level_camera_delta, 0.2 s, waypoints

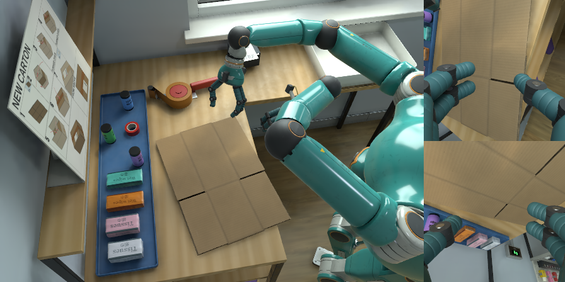R 23 921 801, -20 89 -41, 82 -8 -56, 70, tips 0 -44 146, 12 43 146, -12 43 146. L 178 939 734, -58 81 7, 79 53 32, 41, tips 0 30 146, 12 -29 147, -12 -29 147. Base. Camera 1144, -2 81 58, 100 2 0

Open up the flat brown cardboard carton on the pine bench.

R490530480500500500501t500500500i500500500m500500500 L490530510500500500499t500500500i500500500m500500500 B500500500
